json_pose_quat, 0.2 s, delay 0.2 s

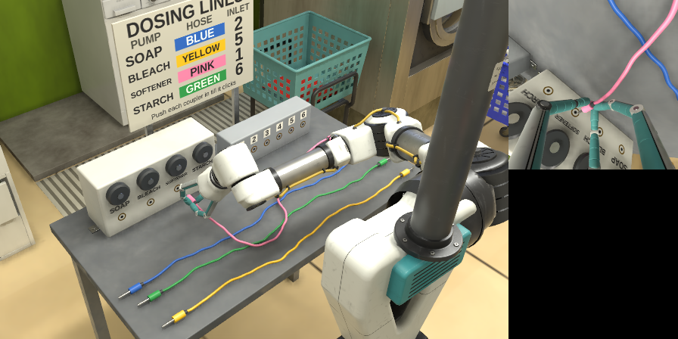R 635 -2 57, 59 6 -80, -25 96 -12, 8, tips 0 -13 199, 1 7 196, -8 8 198. Base. Camera -304 490 1024, 63 -46 -63, -59 -81 0
{"arm": {"position": [0.635, -0.002, 0.057], "rotation": [0.313, -0.141, 0.939, -0.017], "gripper": 0.008, "thumb": [0.000, -0.013, 0.199], "index": [0.001, 0.007, 0.196], "middle": [-0.008, 0.008, 0.198]}, "base": [0.000, 0.000, 0.000]}

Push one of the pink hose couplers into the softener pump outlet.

{"arm": {"position": [0.640, -0.003, 0.052], "rotation": [0.314, -0.140, 0.939, -0.017], "gripper": 0.017, "thumb": [0.000, 0.010, 0.191], "index": [-0.016, -0.009, 0.187], "middle": [0.014, -0.008, 0.186]}}
